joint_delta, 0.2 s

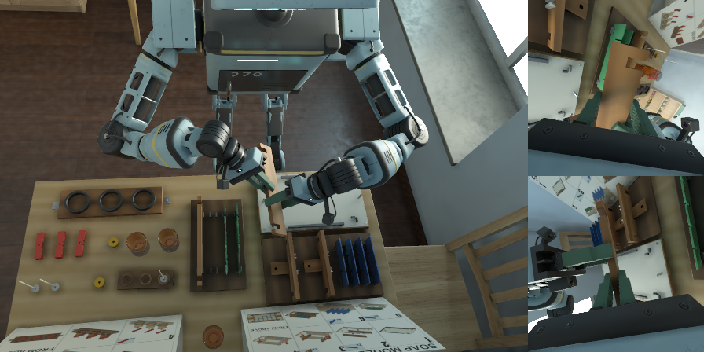R joints 74 32 -49 126 -121 72 82, 465 -18 997, 35 68 -64, 1 -69 -72, 12. L joints 91 29 -61 99 -88 69 66, 508 2 987, 0 -70 -71, 8 -71 70, 49. Torso joints 423. Base. Camera 890 -170 1914, -44 14 -88, 10 99 11

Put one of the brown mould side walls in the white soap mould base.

R499500501500500498499488 L497502501503499496498517 B500500500
